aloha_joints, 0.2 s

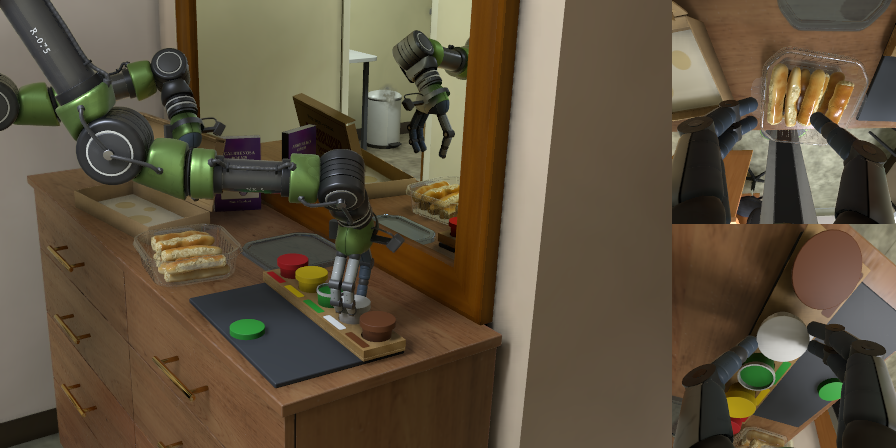R joints 37 21 66 36 -72 109, 550 -498 967, -2 -1 -100, -89 -46 3, 54, tips 0 -38 146, 12 33 147, -12 33 147. L joints -22 14 90 41 -93 107, 505 -33 1052, -1 -4 -100, -19 -98 4, 58, tips 0 38 146, 12 -37 146, -12 -37 147. Torso joints 840. Base. Camera -336 -1530 1588, 60 73 -34, 78 -63 2
[-0.381, 0.247, 1.568, 0.718, -1.621, 1.874, 0.46, 0.000, 0.038, 0.146, 0.012, -0.037, 0.146, -0.012, -0.037, 0.147, 0.641, 0.372, 1.156, 0.632, -1.263, 1.902, 0.43, 0.000, -0.038, 0.146, 0.012, 0.033, 0.147, -0.012, 0.033, 0.147, 0.840, 0.000, 0.000, 0.000]

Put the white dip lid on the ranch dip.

[-0.381, 0.246, 1.568, 0.718, -1.621, 1.874, 0.46, 0.000, 0.039, 0.146, 0.012, -0.037, 0.147, -0.012, -0.038, 0.147, 0.641, 0.371, 1.157, 0.632, -1.263, 1.902, 0.46, 0.000, -0.040, 0.146, 0.012, 0.036, 0.147, -0.012, 0.036, 0.147, 0.840, 0.000, 0.000, 0.000]
